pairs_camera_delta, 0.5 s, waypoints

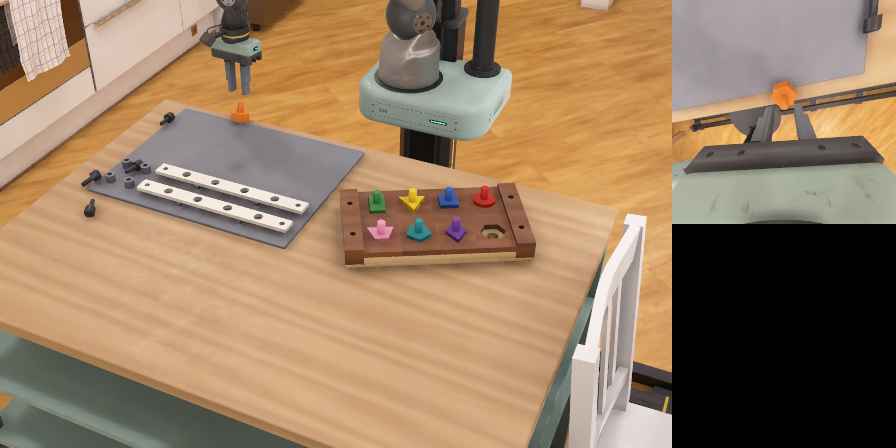R -227 -319 2110, 1 85 53, -84 -28 46, 28. Camera 1098, -1 -80 -60

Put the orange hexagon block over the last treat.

position x=+2 y=+36 z=+24 rotation rx=+0.9 ry=+0.7 rz=+0.0
